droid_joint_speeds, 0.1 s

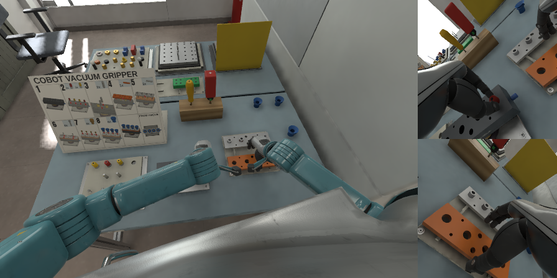R joints -11 32 -17 114 2 -61 42, 360 -285 50, 0 0 -100, 98 -18 0, 80, tips 15 -1 125, 24 94 125, 6 94 125. L joints 41 0 -83 87 3 -82 75, 373 -97 92, 0 0 -100, -98 17 0, 3, tips 16 -34 125, 16 -60 126, 6 -44 66. Torso joints 508. Base. Head -17 56. Camera 88 -21 673, 53 -17 -83, -30 -96 0

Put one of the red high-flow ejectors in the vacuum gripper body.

[0.00, 0.00, 0.00, 0.00, 0.00, 0.00, 0.00, 0.16, 0.000, 0.000, 0.000, 0.000, 0.000, 0.000, 0.000, 0.000, 0.000, 0.00, 0.00, 0.00, 0.00, 0.00, 0.00, 0.00, 1.00, -0.010, 0.019, 0.002, 0.000, 0.000, 0.000, 0.000, 0.000, 0.000, 0.000, 0.000, 0.000, 0.00, 0.00, 0.00]
